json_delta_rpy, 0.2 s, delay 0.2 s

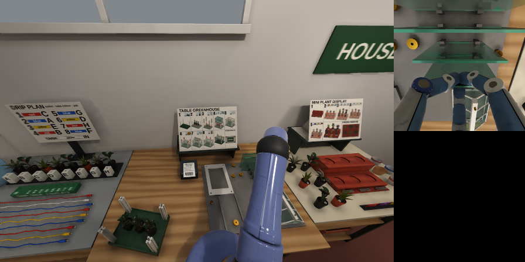R 540 -335 137, 0 0 -100, -50 -87 0, 0, tips 0 -7 146, 6 3 146, -9 5 146. Base. Camera 28 143 805, 81 -8 -58, -9 -100 0

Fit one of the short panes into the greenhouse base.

{"arm": {"position": {"x": -1.0, "y": 8.2, "z": 43.3}, "rotation": {"roll": 0.0, "pitch": 0.0, "yaw": 0.5}}}
